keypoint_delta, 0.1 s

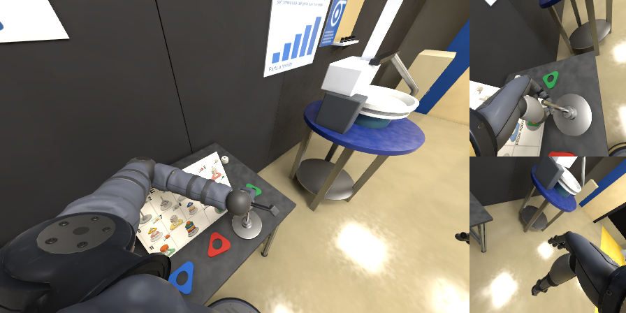R 462 350 80, 0 100 0, 50 0 87, 96, tips 15 -12 123, 21 106 124, 4 106 125, -13 107 122, -28 104 102. L 56 585 336, 1 100 0, -29 0 -96, 0, tips 13 -37 124, 16 -57 125, 7 -45 63, -10 -43 56, -22 -41 51. Base. Head 30 42. Camera 737, 0 67 74, 100 0 0

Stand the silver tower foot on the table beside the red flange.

R500500499499500500499500500 L500502498498500500498500500t501501500i500499500m500500500r500500500l500500500 B500500500
